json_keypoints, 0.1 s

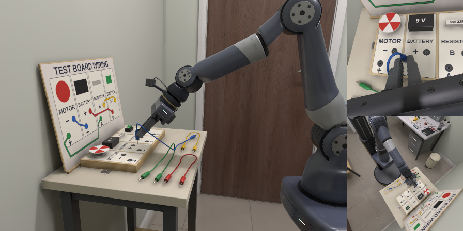R 628 -91 85, 67 5 -74, 7 -100 0, 10. Base. Camera 552 686 349, -3 -97 -26, -100 3 1
{"arm": {"points": [547.8, -96.7, 174.6, 626.7, -75.8, 85.3, 628.9, -106.2, 85.3]}, "base": [0.0, 0.0, 0.000]}

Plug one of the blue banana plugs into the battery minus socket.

{"arm": {"points": [545.9, -99.4, 168.1, 625.1, -83.7, 78.8, 626.5, -103.6, 78.8]}, "base": [-0.1, 0.1, 0.000]}
